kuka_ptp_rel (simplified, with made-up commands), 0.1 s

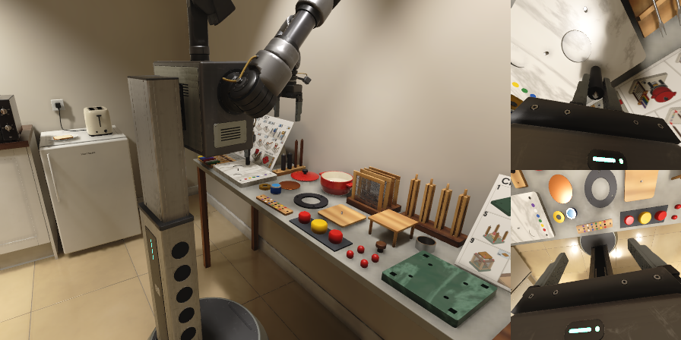R joints 140 7 -118 124 -45 31 -153, 382 -60 382, 0 0 -100, 0 -100 0, 110. L joints 84 48 -107 86 -68 -3 71, 527 408 89, 0 0 -100, 84 54 0, 24. Torso joints 814. Base. Camera -449 -950 587, 57 75 -33, 80 -61 0

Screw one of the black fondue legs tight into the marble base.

L: PTP_REL {A1 0.61, A2 -0.08, A3 -1.22, A4 0.19, A5 0.81, A6 0.37, A7 -11.12}
L: GRIP(0.2)
